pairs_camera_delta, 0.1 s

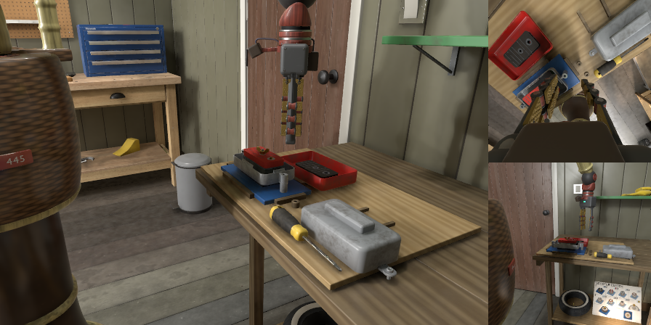R 101 -69 760, 0 94 35, -14 35 -93, 50. Base. Camera 377, 0 -94 -34

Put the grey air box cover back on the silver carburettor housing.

position x=+27 y=+19 z=-53 rotation rx=-0.5 ry=-16.3 rz=-6.5 | base forward=+0 left=+0 turn_left=+0.0
